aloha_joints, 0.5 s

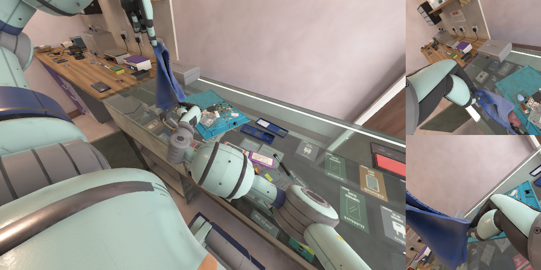R joints 55 -22 -88 91 -22 -76 158, 404 378 129, 33 93 -15, 94 -33 -1, 0, tips 16 38 125, 17 52 126, 6 45 63, -10 44 55. L joints 159 76 -118 118 81 -117 94, 399 451 320, 12 -6 -99, -43 -90 0, 0, tips 16 -39 124, 16 -56 124, 6 -45 63, -10 -44 55. Torso joints 320. Camera 112 49 415, 55 42 -72, 60 -80 -1
[2.779, 1.326, -2.056, 2.065, 1.417, -2.039, 1.634, 0.00, 0.016, -0.039, 0.124, 0.016, -0.056, 0.124, 0.006, -0.045, 0.063, -0.010, -0.044, 0.055, 0.964, -0.377, -1.529, 1.582, -0.392, -1.332, 2.760, 0.00, 0.016, 0.038, 0.125, 0.017, 0.052, 0.126, 0.006, 0.045, 0.063, -0.010, 0.044, 0.055, 0.320]

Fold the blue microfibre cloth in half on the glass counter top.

[2.705, 1.435, -1.902, 2.018, 1.376, -2.001, 1.296, 0.00, 0.017, -0.053, 0.119, 0.018, -0.042, 0.118, 0.006, -0.045, 0.063, -0.010, -0.043, 0.056, 1.126, -0.340, -1.475, 1.678, -0.111, -1.338, 2.627, 0.00, 0.017, 0.059, 0.117, 0.020, 0.032, 0.117, 0.006, 0.044, 0.063, -0.010, 0.044, 0.056, 0.320]
